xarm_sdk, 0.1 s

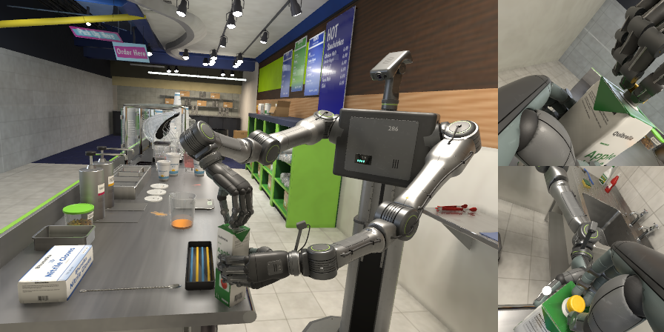R 795 -214 247, 0 0 -100, -25 97 0, 18, tips 17 37 148, 25 75 150, 5 71 149, -15 68 145, -33 70 130. L 794 -209 138, -15 -96 -24, -99 16 0, 61, tips 18 -17 148, 25 -95 149, 5 -96 149, -14 -96 145, -33 -106 130. Camera 1430 272 559, -80 -56 -19, -58 81 6
right.set_servo_cartesian([794.8, -214.0, 246.7, -179.9, 0.1, -165.4])
right.set_gripper_position(135)
right.move_thumb(17.1, 37.4, 147.6)
right.move_index(25.3, 75.3, 149.5)
right.move_middle(4.5, 71.3, 148.7)
right.move_ring(-15.2, 68.0, 145.0)
right.move_little(-33.1, 70.0, 130.0)
left.set_servo_cartesian([793.8, -208.5, 138.2, -179.7, -75.9, -99.3])
left.set_gripper_position(455)
left.move_thumb(17.7, -16.6, 147.8)
left.move_index(24.9, -95.2, 148.9)
left.move_middle(4.7, -95.9, 148.9)
left.move_ring(-14.4, -96.0, 144.8)
left.move_little(-33.1, -105.5, 130.2)

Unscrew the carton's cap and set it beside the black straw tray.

right.set_servo_cartesian([792.8, -213.5, 247.0, -179.9, 0.1, -165.4])
right.set_gripper_position(25)
right.move_thumb(19.5, 55.7, 141.9)
right.move_index(24.5, 63.1, 145.7)
right.move_middle(4.9, 67.6, 147.5)
right.move_ring(-15.2, 67.7, 144.2)
right.move_little(-32.7, 70.6, 130.0)
left.set_servo_cartesian([794.0, -208.2, 138.2, -179.9, -75.9, -99.1])
left.set_gripper_position(348)
left.move_thumb(19.4, -50.7, 139.9)
left.move_index(24.0, -76.8, 146.8)
left.move_middle(4.7, -85.4, 147.0)
left.move_ring(-14.7, -91.9, 143.7)
left.move_little(-32.7, -106.5, 129.7)
